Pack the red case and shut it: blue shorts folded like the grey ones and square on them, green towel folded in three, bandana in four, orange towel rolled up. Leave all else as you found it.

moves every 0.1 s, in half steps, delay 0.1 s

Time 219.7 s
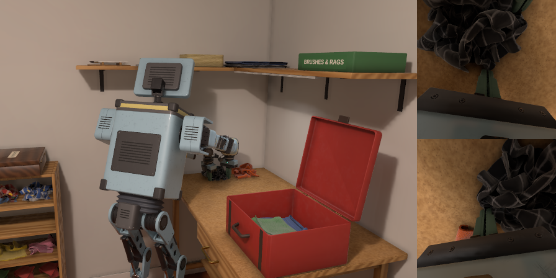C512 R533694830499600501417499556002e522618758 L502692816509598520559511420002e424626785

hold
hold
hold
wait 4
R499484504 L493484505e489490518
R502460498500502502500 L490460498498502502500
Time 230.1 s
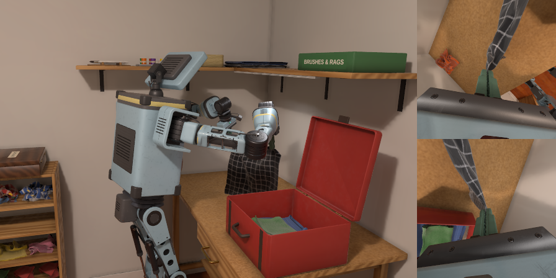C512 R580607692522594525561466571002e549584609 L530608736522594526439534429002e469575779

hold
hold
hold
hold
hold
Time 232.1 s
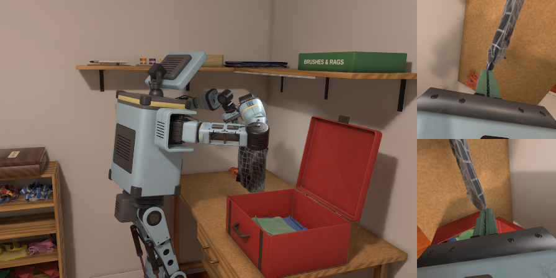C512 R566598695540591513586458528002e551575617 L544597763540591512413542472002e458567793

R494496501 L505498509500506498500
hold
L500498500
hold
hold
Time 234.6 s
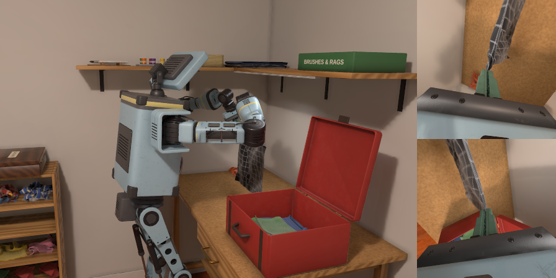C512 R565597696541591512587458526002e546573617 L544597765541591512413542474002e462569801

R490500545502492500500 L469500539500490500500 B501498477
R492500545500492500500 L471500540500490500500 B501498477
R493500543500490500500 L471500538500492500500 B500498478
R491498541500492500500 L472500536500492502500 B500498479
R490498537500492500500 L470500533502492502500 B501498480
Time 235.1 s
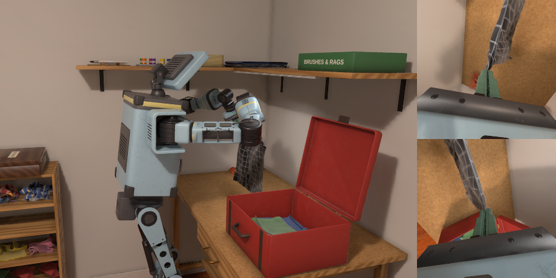C512 R565597697540591512587458526002e542572617 L544597765540591512413542474002e465570805

R494500535500492498500 L474500532502492500500e472494522 B501498481
R496502534500494500500 L479502529500492500500 B501498482
R495500532500494500500 L479500527500494500500 B501498484
R493498527500494500500 L482498523500496500500 B500499487
R495500519500496500500 L485500518500496500500 B500499489
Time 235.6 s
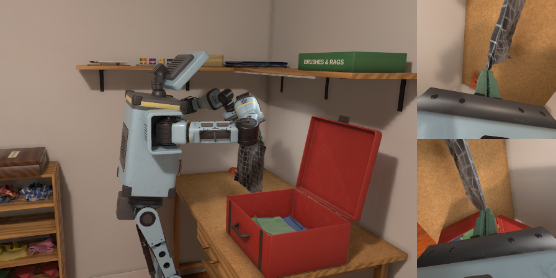C512 R565597696540591512587458526002e539572617 L545597765541591512413542475002e467569807

R495500517 L487500516500496500500 B500499491
R498500512500498500500 L492500511 B501499493
R499502506 L495500505500498502500
B500500499
R500500502 L500500502
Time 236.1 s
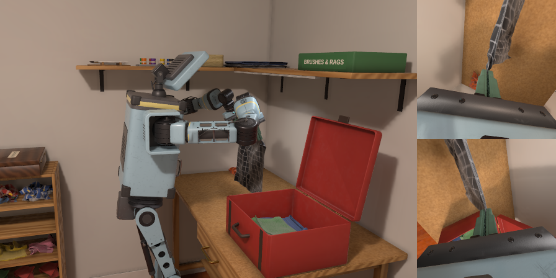C512 R565597696540591512587458526002e538572617 L545597765540591512413542474002e468569808

hold
hold
hold
hold
hold
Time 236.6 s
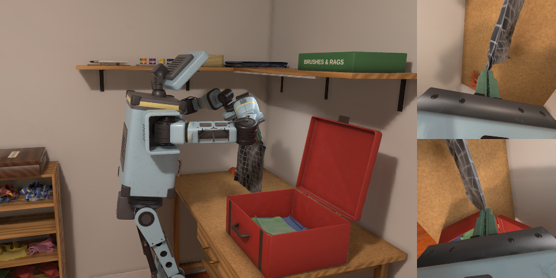C512 R565597696540591512587458526002e538572617 L544597765540591512413542474002e468569808

hold
hold
R500500500
hold
hold
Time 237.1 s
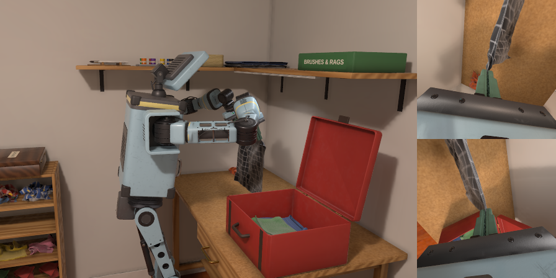C512 R565597696540591512587458526002e538572617 L544597765540591512413542474002e468569808

R498518498 L498518498
R494538497 L496538497
R485542493 L485542493
R473536491 L471534491500502498500
R465532490 L463532490
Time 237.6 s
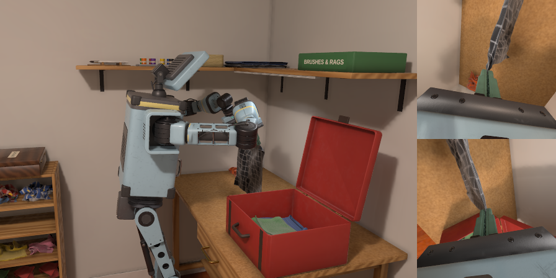C512 R561605695540591512587458526002e538576614 L541605764541591512413542475002e466574810

R461532489 L461534491500500500500
R456530486500500502500 L455530488499500504500
R448528483497500504500e499494484 L446528485499500506500
R442526482497502506500e498488486 L442524482499500506500
R440524484499502506500e498498489 L438524483499500506500
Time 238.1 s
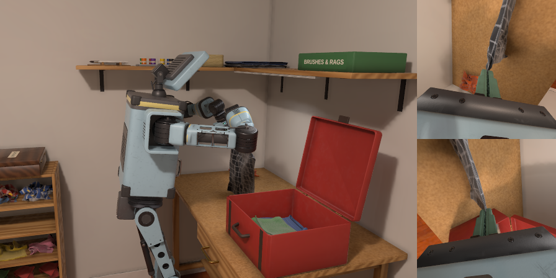C512 R548613691539592511588460526002e538578610 L528613760538592511412540474002e460577813

R442526484499500506500e500492490 L440526484499500506500
R442526482497500506500e501488492 L442526484499500506500
R442524484497500508500e501502496 L442524484499500506500
R444524484499500508500e498512500 L442524484497500508500
R450534485498500510500 L448532485496500510500
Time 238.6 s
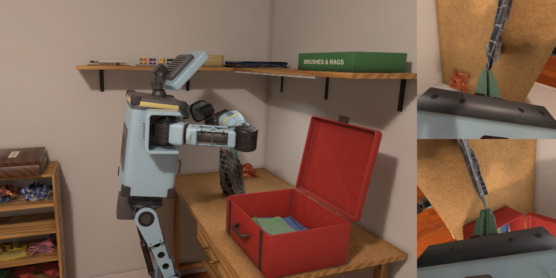C512 R531620687533594510590465526002e538578609 L511620755533594510410535474002e455580815

R456540486496500511500 L455540488498500512500
R461540489496500511500 L461542489498500512500
R461542489496500511500 L461540489496500511500
R461542489496502511500 L459540489496500513500
R463538490496500510500 L463538490496500511500
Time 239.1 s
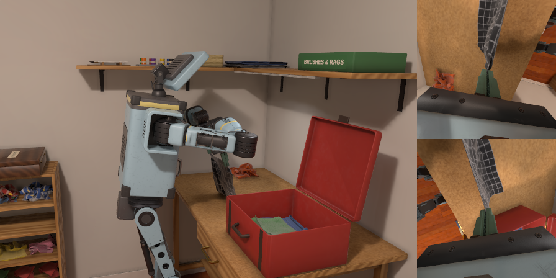C512 R520632683523597506593476527002e537585609 L500632752523597507407524473002e452585816

R477524494499500508500 L479524494499500508500
L492508499
hold
L500500500
hold
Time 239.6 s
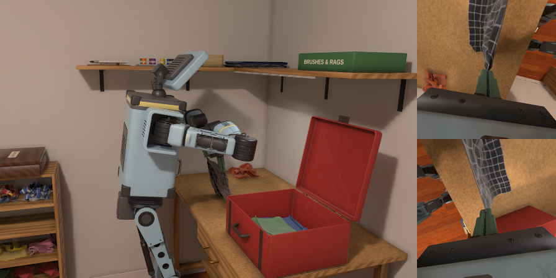C512 R517635682520598506594480527002e537588609 L497635751520598506406520473002e451586816

hold
L500498498
hold
hold
hold
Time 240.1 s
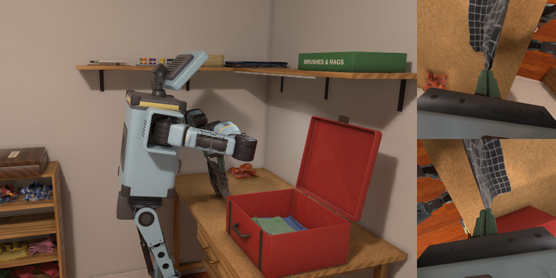C512 R517635682520598506594479527002e537588609 L497634751520598506406521473002e452586816

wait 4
R502510498497498506500 L495516495497498506500
R503520496496496511500 L489532492496496511500e505508497
R503524494496496513500 L488538490496496511500
R503522494498496514500 L490536490496496511500
R505522497498496514500 L488538490496496513500
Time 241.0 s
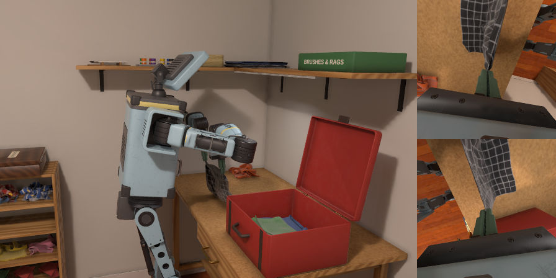C512 R518639681510599503595489531002e536590606 L494642749511599503406511469002e453589815

R503522496496496511500 L487538492496496513500
R502526498496496511500 L489538494496496511500
R502528498496494511500 L493538495496496511500
R500530498496494511500 L495536495496496511500
R500530498496496511500 L494536497496494511500
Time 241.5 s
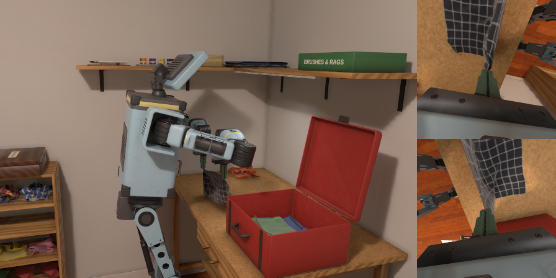C512 R518647681499600500593501535002e535594605 L492653747499600500406499465002e454595813

R500530498494496511500 L494538497496494511500
R500528498494496511500 L494534497496496510500
R500516498 L496520497497498506500
hold
L500500500
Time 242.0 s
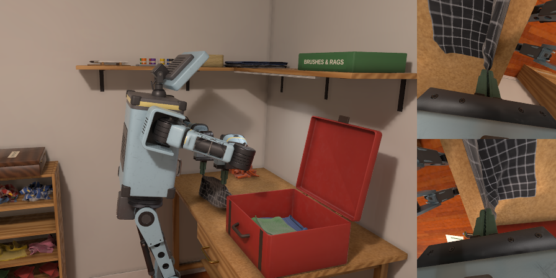C512 R518652681492600497592508538002e534597606 L491659746492600496408491462002e454598812

hold
hold
R500500500
hold
R504502503500500502500 L502502502500500502500
R515508507499498506500 L511510506499498506500
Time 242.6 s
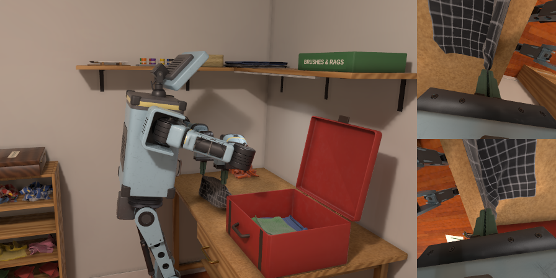C512 R519652681492600497592509537002e534597606 L491660746492600496408491462002e454598812

R527514511496496510500 L519516507496498510500
R531516511496496511500 L521518508496498510500
R530514513496498510500 L519518509496498510500
R528514513496498510500 L519518507496496510500
R529514511496496510500 L519518507496496510500
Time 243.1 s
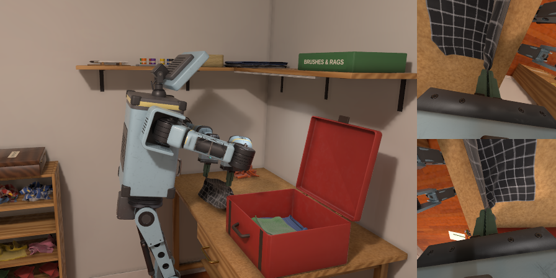C512 R526656684483598493590519540002e534598611 L496664748483598492410481460002e456600810

R531518511497496508500 L521518510497498508500
R533522512497498506500 L523518510497498506500
R530522513497498506500 L525518510497498506500
R530520513497498506500 L524518512499498506500
R530522513497498506500 L523518510499498506500
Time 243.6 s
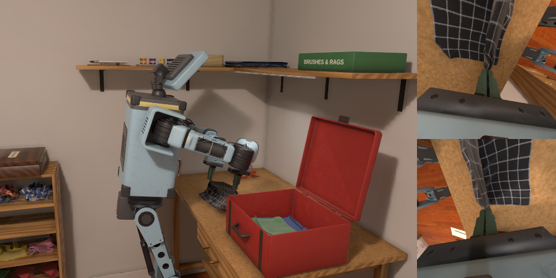C512 R535662688476597489587526541002e534600618 L503669751477597489413474459002e460602807

R533522512497498506500 L523518510497498506500
R533522512497498506500 L523518510497498506500
R530524513497498506500 L523520510497498506500
R529530511 L521524510e516504487
R527536511500500502500 L519526507499500504500
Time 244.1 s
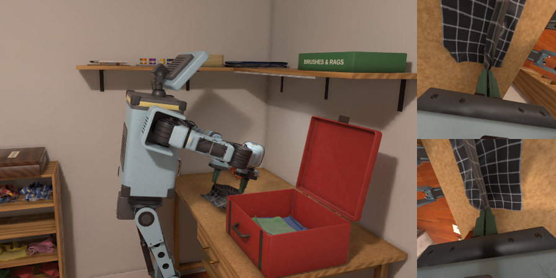C512 R543669691472595486585532542002e533602628 L509675754472595486415469458002e463604804

R527538511500500502500 L519528509
R529538511498500502500 L519530509500500502500
R531536511498500502500 L519528509500500502500
R525530510 L517524507500500502500
R511516504
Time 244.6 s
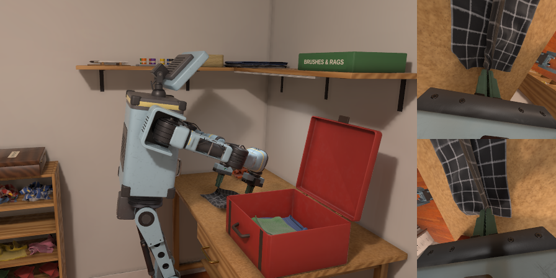C512 R551679694469594485584534541002e530605639 L514682756469594485416466458002e467607799

R504504501500500500500 L502502500
R500500498
hold
hold
R506512501 L502510502500500502500
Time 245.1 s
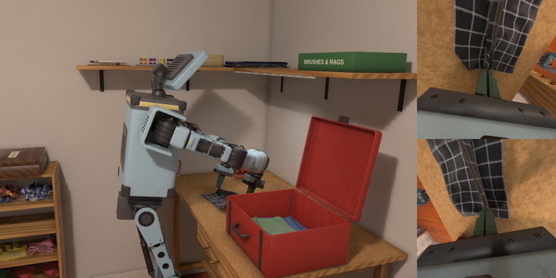C512 R551680694469594485584534541002e529605640 L514683756469594485416466458002e467607799

R511524504498500502500 L504518503500502502500
R513530504497502504500 L506520503497502504500
R515528505 L505520505
R513526504500502502500 L503518505500502502500
R513522504 L502516502
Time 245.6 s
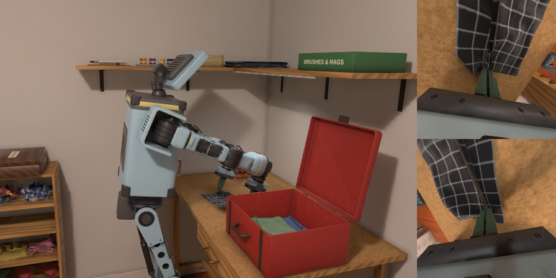C512 R555687696466593485584537540002e524608652 L516688756467593484416463460002e469610796

R510516504498500500510 L503512505500502502506
R508510501498500498506 L503508505500500500500
R508504501501500496507e505502493 L504504503503500496508
R506502503503500494500e517504472 L506500499
R508504501503500492516e518504467 L508502501503500492510
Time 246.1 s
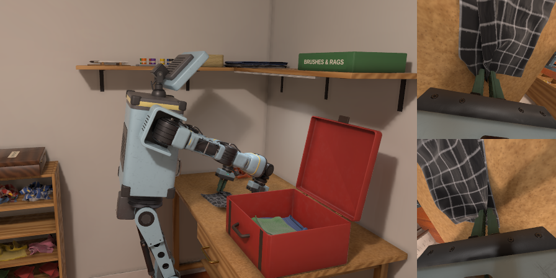C512 R557690696468594485585535540012e521608658 L517690757468593485415464460012e470611795

R510504504504500487500 L510502504507500485500
R510508504507500481500 L505506505509500481500
R510502504510500477506 L510502504510500479506
R510500504512500480500 L511500504510500479500
R510502504510500479506 L510500504510500479506
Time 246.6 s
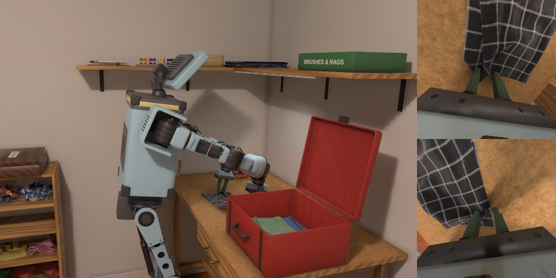C512 R559690697485599493589517542028e527608642 L520690758484598493411483458028e466610799

R511502504510500479500 L509500506510500479500
R513500506510500477508 L511500506510500477508e489490514
R515500507513500474500 L513498506513500474500
R513498506513500474500 L513496504513500474500
R508498501509500485500 L508498503507500483500
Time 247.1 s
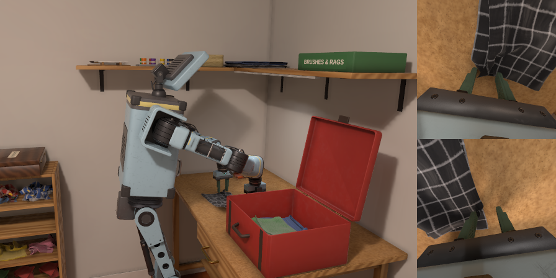C512 R563690699507600503590492542042e530608631 L523690760507600504410508458042e463608802

R502500500503500494500
hold
hold
R500500500
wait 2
R513498498503500494500 L513496506504500490500
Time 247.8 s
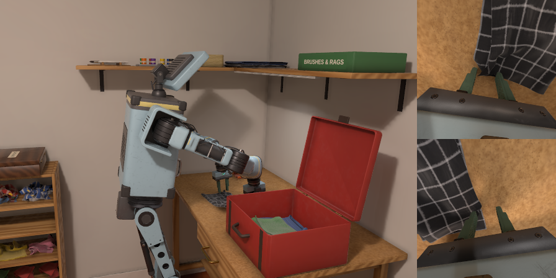C512 R563690699510599504590489542042e530608630 L523690760510599505410511458042e462608803

R525498494506500487500 L525492510509500481500
R526496490 L527490511507500485500
R520496489 L523492510
R520494489 L523492510
R518494489 L519492509
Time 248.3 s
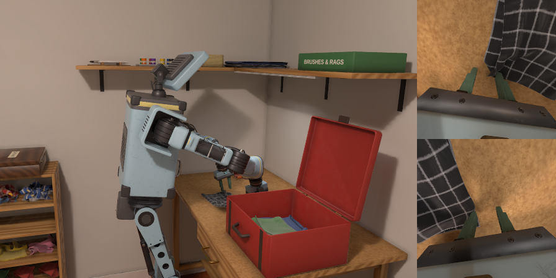C512 R568689697515599507589483542042e531607627 L529688763519598509411521458042e463608803

R514482490 L515484507499500504500
R507470493500500502497 L510476504497500508500
R505462495497500504500 L506472501497500508500
R502464498497500506500 L504472503497500508497
R499466504497500508500 L500470500496500510500
